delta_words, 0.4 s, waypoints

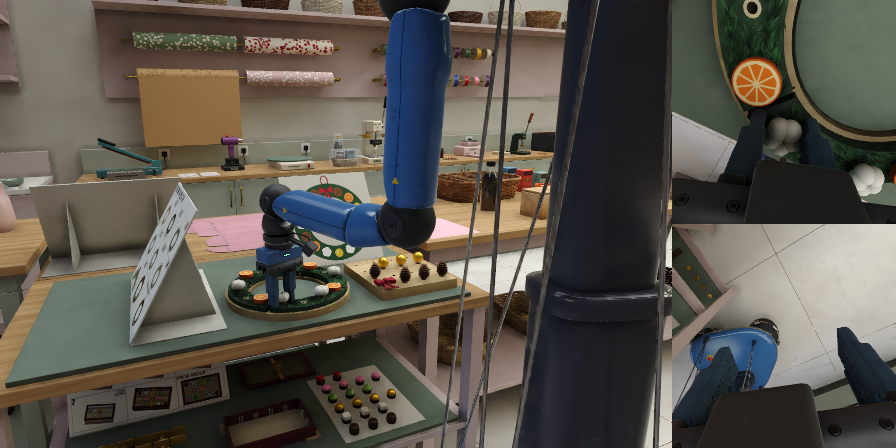R 710 255 1302, 0 100 0, 100 0 9, 94. L -129 411 981, 0 100 0, 72 0 70, 34. Base. Camera 466, 0 24 97, 100 1 0

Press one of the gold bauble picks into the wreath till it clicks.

R right 0 L up 8 tipaway 0 open 13 B500500500
